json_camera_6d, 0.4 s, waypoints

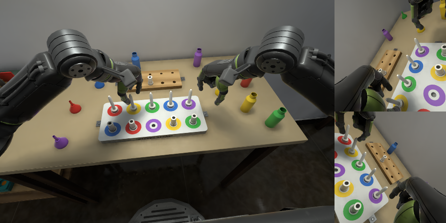R 128 -54 495, -1 60 80, -57 -66 49, 36, tips 15 11 125, 15 82 125, 7 43 73, -10 40 62, -22 39 58. L -105 -49 492, -1 61 79, -48 69 -54, 20, tips 15 -23 124, 15 -72 125, 7 -43 73, -10 -41 62, -21 -39 56. Base. Camera 485, 0 -60 -80
{"right": {"position": [0.128, -0.054, 0.495], "rotation": [-0.819, 0.452, -0.353, -0.573, -0.656, 0.491], "gripper": 0.036, "thumb": [0.015, 0.011, 0.125], "index": [0.015, 0.082, 0.125], "middle": [0.007, 0.043, 0.073], "ring": [-0.010, 0.040, 0.062], "little": [-0.022, 0.039, 0.058]}, "left": {"position": [-0.105, -0.049, 0.492], "rotation": [0.876, 0.388, -0.286, -0.482, 0.694, -0.535], "gripper": 0.020, "thumb": [0.015, -0.023, 0.124], "index": [0.015, -0.072, 0.125], "middle": [0.007, -0.043, 0.073], "ring": [-0.010, -0.041, 0.062], "little": [-0.021, -0.039, 0.056]}, "base": [0.000, 0.000, 0.000]}

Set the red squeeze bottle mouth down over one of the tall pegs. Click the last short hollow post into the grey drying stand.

{"right": {"position": [0.248, -0.133, 0.551], "rotation": [-0.963, 0.212, -0.167, -0.269, -0.775, 0.571], "gripper": 0.037, "thumb": [0.016, 0.011, 0.124], "index": [0.015, 0.082, 0.126], "middle": [0.006, 0.043, 0.074], "ring": [-0.010, 0.040, 0.066], "little": [-0.022, 0.039, 0.059]}, "left": {"position": [-0.073, -0.159, 0.588], "rotation": [0.876, 0.389, -0.284, -0.482, 0.696, -0.533], "gripper": 0.020, "thumb": [0.015, -0.023, 0.124], "index": [0.015, -0.071, 0.125], "middle": [0.007, -0.043, 0.074], "ring": [-0.010, -0.041, 0.066], "little": [-0.022, -0.039, 0.060]}, "base": [0.000, 0.000, 0.000]}
